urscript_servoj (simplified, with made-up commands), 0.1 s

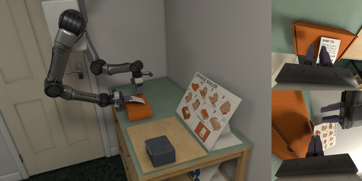R joints -33 -9 -12 92 22 25 -123, 296 -104 119, 99 -4 -14, 14 -1 99, 0. L joints 12 -8 -42 86 3 -100 41, 379 -57 146, 0 0 -100, -4 -100 0, 20. Torso joints 672. Base. Camera 106 -1311 727, 18 89 -41, 97 -24 -10
right: servoj([-0.5831, -0.1607, -0.2130, 1.6093, 0.3903, 0.4385, -2.1527])
right: rq_move(254)
left: servoj([0.2099, -0.1318, -0.7331, 1.4993, 0.0438, -1.7438, 0.7105])
left: rq_move(200)
set_torso([0.672])
set_base([0.000, 0.000, 0.0000])

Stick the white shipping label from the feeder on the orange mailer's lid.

right: servoj([-0.5838, -0.1603, -0.2127, 1.6106, 0.3903, 0.4379, -2.1523])
left: servoj([0.2657, -0.0752, -0.8226, 1.4999, 0.1448, -1.7360, 0.7996])
